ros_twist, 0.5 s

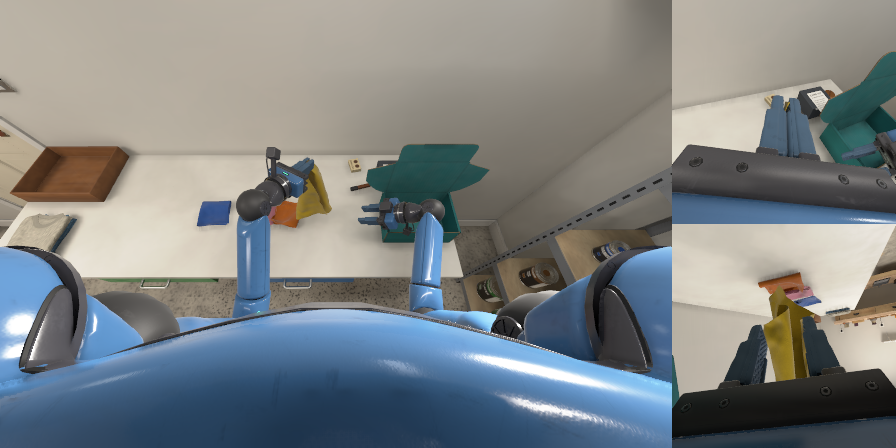R 484 -100 181, 25 81 -53, -96 30 0, 40. L 544 80 371, 83 -47 -31, -49 -87 0, 5. Base. Head 0 63. Camera 93 0 872, 46 0 -89, 0 -100 0

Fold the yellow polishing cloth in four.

right_twist: {linear: {x: -0.004, y: 0.014, z: -0.006}, angular: {x: 0.01, y: 0.00, z: -0.09}}
right_gripper: {position: 0.037}
left_twist: {linear: {x: 0.016, y: -0.004, z: 0.002}, angular: {x: 0.00, y: -0.01, z: 0.26}}
left_gripper: {position: 0.000}
cmd_vel: {linear: {x: 0.000, y: 0.000}, angular: {z: 0.000}}
head: {pan: 0.00, tilt: 0.00}
